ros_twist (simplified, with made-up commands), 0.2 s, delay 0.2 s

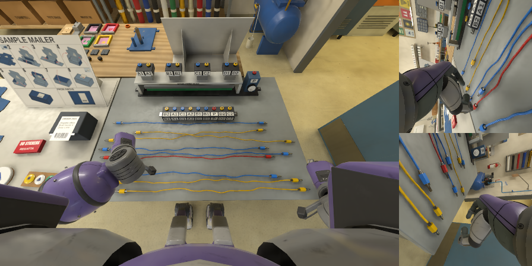R 194 -425 67, 0 -66 -76, 100 3 -2, 13, tips 17 27 106, 18 67 108, 6 43 74, -10 40 66. L 293 304 67, -5 66 -75, -100 -5 2, 13, tips 17 -27 106, 17 -67 108, 6 -43 75, -10 -41 66. Base. Head 0 63. Camera 118 0 560, 45 0 -89, 0 -100 0

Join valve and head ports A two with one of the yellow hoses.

right_twist: {linear: {x: -0.049, y: 0.027, z: -0.029}, angular: {x: -0.08, y: 0.01, z: 0.02}}
right_gripper: {position: 0.014}
right_thumb: {thumb_x: 0.000, thumb_y: 0.000, thumb_z: 0.000}
right_index: {index_x: 0.000, index_y: 0.000, index_z: 0.000}
right_middle: {middle_x: 0.000, middle_y: 0.000, middle_z: 0.000}
right_ring: {ring_x: 0.000, ring_y: 0.000, ring_z: 0.000}
left_twist: {linear: {x: -0.163, y: -0.004, z: -0.028}, angular: {x: 0.08, y: 0.02, z: -0.01}}
left_gripper: {position: 0.013}
left_thumb: {thumb_x: 0.000, thumb_y: 0.000, thumb_z: 0.000}
left_index: {index_x: 0.000, index_y: 0.000, index_z: 0.000}
left_middle: {middle_x: 0.000, middle_y: 0.000, middle_z: 0.000}
left_ring: {ring_x: 0.000, ring_y: 0.000, ring_z: 0.000}
cmd_vel: {linear: {x: 0.000, y: 0.000}, angular: {z: 0.00}}
head: {pan: 0.00, tilt: 0.00}
